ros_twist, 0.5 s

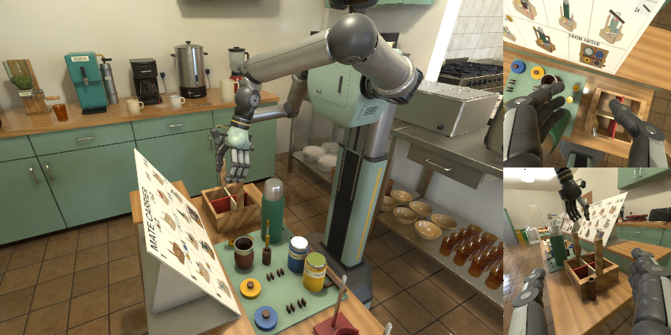R 449 -198 188, 50 87 -3, 87 -50 -1, 126, tips 0 -75 145, 23 74 147, 0 74 147, -23 74 147. L 607 118 265, 38 11 -92, 20 -98 -4, 67, tips 0 43 145, 23 -42 146, 0 -41 146, -23 -42 146. Base. Camera 851 810 682, -38 -79 -48, -90 43 0

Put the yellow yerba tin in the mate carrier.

right_twist: {linear: {x: 0.000, y: 0.000, z: 0.000}, angular: {x: 0.00, y: 0.00, z: 0.00}}
right_gripper: {position: 0.126}
right_thumb: {thumb_x: 0.000, thumb_y: 0.000, thumb_z: 0.000}
right_index: {index_x: 0.000, index_y: 0.000, index_z: 0.000}
right_middle: {middle_x: 0.000, middle_y: 0.000, middle_z: 0.000}
right_ring: {ring_x: 0.000, ring_y: 0.000, ring_z: 0.000}
left_twist: {linear: {x: -0.068, y: 0.231, z: -0.046}, angular: {x: 0.04, y: -0.21, z: 0.29}}
left_gripper: {position: 0.067}
left_thumb: {thumb_x: 0.000, thumb_y: 0.000, thumb_z: 0.000}
left_index: {index_x: 0.000, index_y: 0.000, index_z: 0.000}
left_middle: {middle_x: 0.000, middle_y: 0.000, middle_z: 0.000}
left_ring: {ring_x: 0.000, ring_y: 0.000, ring_z: 0.000}
cmd_vel: {linear: {x: 0.000, y: 0.000}, angular: {z: 0.000}}
